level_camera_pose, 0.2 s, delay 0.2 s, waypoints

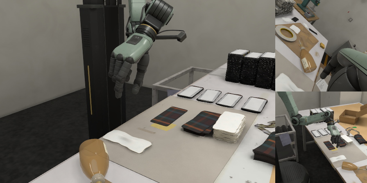R -29 236 683, -18 98 -6, -57 -15 -81, 38, tips 19 16 149, 20 95 150, 8 52 89, -14 49 80. Camera 380, 0 33 94, 100 0 0
R493559421482598494443485419038t500500500i500500500m500500500r500500500

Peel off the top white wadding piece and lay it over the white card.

done
